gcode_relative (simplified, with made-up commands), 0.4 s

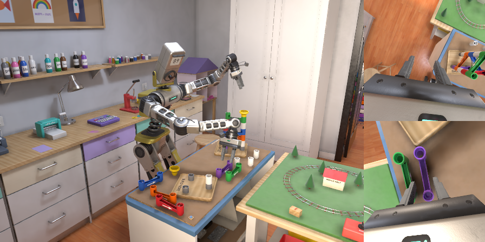R 575 -247 84, -6 -34 -94, -98 18 0, 44. L 481 338 382, 36 10 -93, 5 -99 -9, 50. Base. Camera 1008 -1625 780, -43 85 -31, 89 45 -2

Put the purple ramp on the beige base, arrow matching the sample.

T1 G91 G1 X-3.9 Y-16.4 Z-29.2 A0.0 B0.0 C-1.0 S44.1
